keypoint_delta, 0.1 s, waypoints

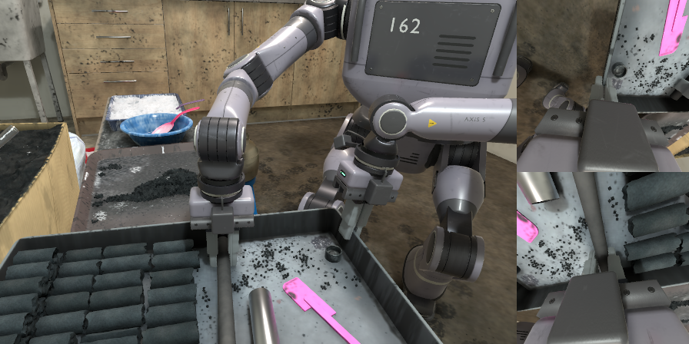R -47 383 458, 0 100 1, -99 0 -12, 21. L 173 358 505, -16 99 -3, -96 -16 -21, 5. Camera 402, 1 44 90, 100 -3 0

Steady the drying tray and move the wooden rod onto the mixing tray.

R500475499479500498521500503 L498499500509503501499500498
